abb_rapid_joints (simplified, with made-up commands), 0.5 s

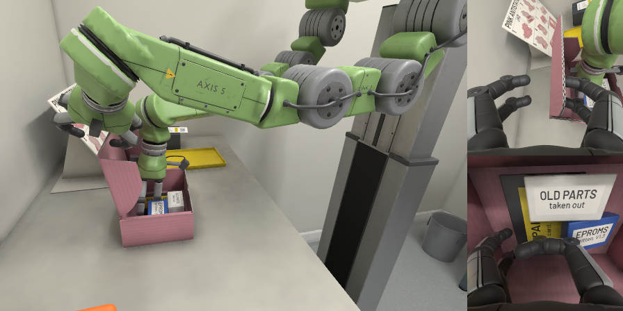R joints -23 42 17 30 26 -97 -37, 648 31 20, 13 0 -99, -1 100 0, 21, tips 18 -60 145, 18 -23 96, -18 50 147, -18 -50 147. L joints 10 38 34 34 89 -112 28, 722 110 246, 27 -76 -60, -93 -5 -36, 42, tips 18 29 130, 18 -29 131, -18 -29 131, -18 29 131. Torso joints 763. Base. Camera 598 630 410, -26 -89 -39, -97 25 7
T_ROB_R: MoveAbsJ [-23.2,41.8,16.9,29.5,26.5,-97.1,-37.2], v10, fine, tool0;
T_ROB_R: g_MoveTo 21.4;
T_ROB_R: Set_thumb [18.5,-60.0,144.9];
T_ROB_R: Set_index [18.4,-22.6,96.5];
T_ROB_R: Set_middle [-18.4,50.0,147.4];
T_ROB_R: Set_ring [-18.4,-50.4,147.4];
T_ROB_L: MoveAbsJ [10.1,38.4,33.8,33.7,89.0,-112.1,28.5], v10, fine, tool0;
T_ROB_L: g_MoveTo 42.4;
T_ROB_L: Set_thumb [17.9,29.2,130.3];
T_ROB_L: Set_index [18.4,-29.2,130.7];
T_ROB_L: Set_middle [-18.4,-29.3,130.6];
T_ROB_L: Set_ring [-18.4,29.2,130.6];
Set_torso [762.8];
Set_base [0.0,0.0,0.0];

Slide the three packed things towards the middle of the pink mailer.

T_ROB_R: MoveAbsJ [-23.1,48.2,11.4,25.5,24.7,-93.0,-38.9], v60, fine, tool0;
T_ROB_R: Set_thumb [18.5,-59.9,145.0];
T_ROB_R: Set_index [18.4,-22.5,97.0];
T_ROB_R: Set_middle [-18.4,43.2,147.6];
T_ROB_R: Set_ring [-18.4,-45.1,147.6];
T_ROB_L: MoveAbsJ [10.1,38.5,33.7,33.6,89.0,-112.1,28.5], v10, fine, tool0;
T_ROB_L: g_MoveTo 42.3;
T_ROB_L: Set_thumb [18.9,29.2,130.2];
T_ROB_L: Set_index [18.4,-28.9,131.0];
T_ROB_L: Set_middle [-18.4,-29.9,131.0];
T_ROB_L: Set_ring [-18.4,29.8,131.1];
